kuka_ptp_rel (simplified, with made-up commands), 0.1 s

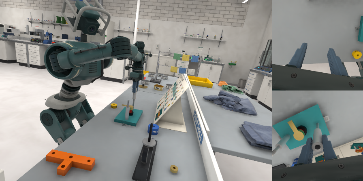R joints 109 4 -101 98 -73 79 -79, 365 64 161, 0 0 -100, 18 98 0, 21. L joints 134 84 -110 129 -77 97 31, 336 329 234, 17 -5 -99, -25 -97 0, 48. Torso joints 350. Base. Camera 571 -902 448, -19 94 -28, 97 23 11

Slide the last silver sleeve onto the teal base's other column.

R: PTP_REL {A1 -0.96, A2 -0.19, A3 -0.90, A4 0.18, A5 -1.10, A6 -0.95, A7 0.34}
R: GRIP(11.9)
